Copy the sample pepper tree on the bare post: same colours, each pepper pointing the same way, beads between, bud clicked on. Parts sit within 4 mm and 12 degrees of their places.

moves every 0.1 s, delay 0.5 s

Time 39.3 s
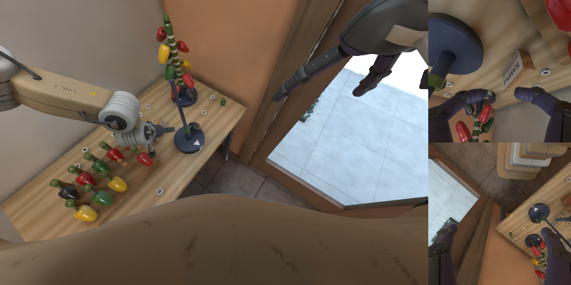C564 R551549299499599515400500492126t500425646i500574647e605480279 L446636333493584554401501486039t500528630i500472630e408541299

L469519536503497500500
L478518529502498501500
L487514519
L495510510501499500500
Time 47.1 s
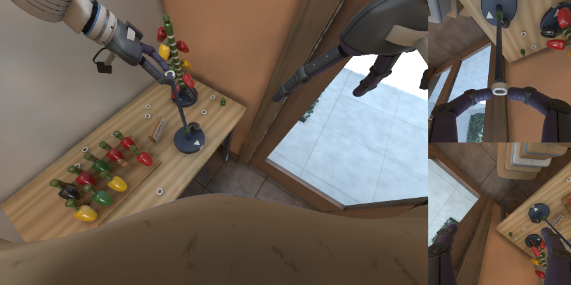C564 R551549299499599515400500492126t500425646i500574647e605480279 L476570335553582520461503592019t500519630i500483631e395503286

hold
hold
hold
hold
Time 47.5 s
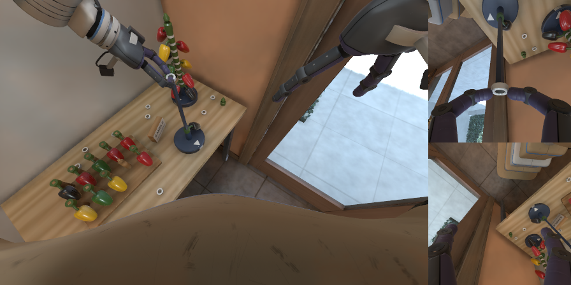C564 R551549299499599515400500492126t500425646i500574647e605480279 L476572335553582520461503592019t500519630i500483631e396504287

hold
L500499499
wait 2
L500501498
L500511498e502503503
L499523499
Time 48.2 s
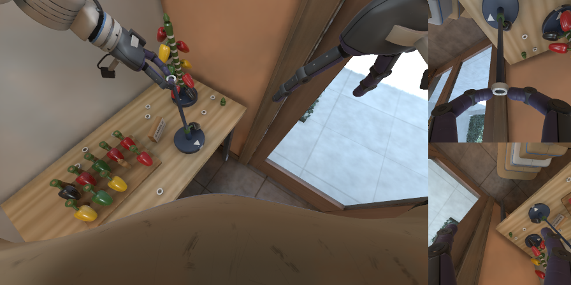C564 R551549299499599515400500492126t500425646i500574647e605480279 L476573335553582520461503592019t500519630i500483631e395504287

L500535499
L500543499
L500547499i500511494
L500546498t500493496i500513493
L499547498t500493496i500513493e505527509
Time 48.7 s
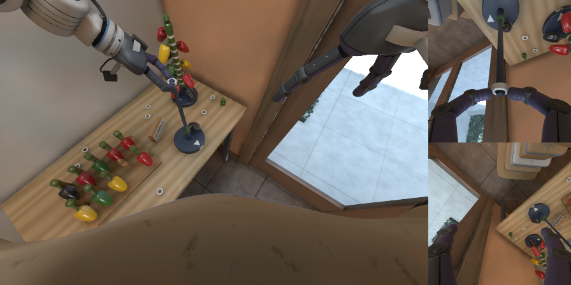C564 R551549299499599515400500492126t500425646i500574647e605480280 L476579335553582520461503592019t500519630i500483631e396506288

L499546498t500491495i500515492
L500546499t500490494i500516490
L500546499t500489493i500518489
L500545499
